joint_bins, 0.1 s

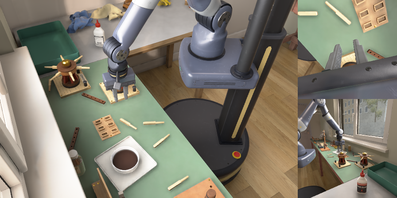R joints -35 46 93 0 41 104, 419 253 106, 0 0 -100, 93 37 0, 28. Torso joints 464. Base. Camera 302 968 833, 1 -70 -72, -100 -2 1

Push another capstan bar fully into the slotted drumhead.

124 132 126 128 127 117 65 128 128 128 128
